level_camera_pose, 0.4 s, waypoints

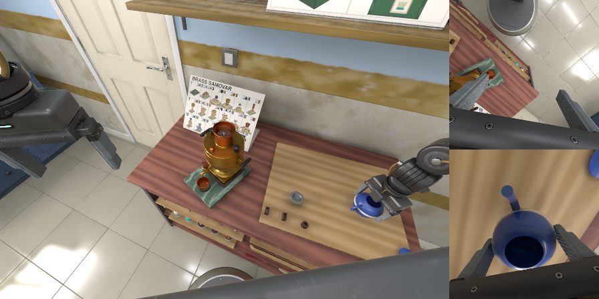R 526 628 263, 0 100 0, 23 0 -97, 93. L -242 238 167, 0 100 0, -99 0 -13, 110. Camera 1539, 0 77 64, 100 0 0
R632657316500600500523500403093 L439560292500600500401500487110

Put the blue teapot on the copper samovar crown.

R599637329500600500496500400087
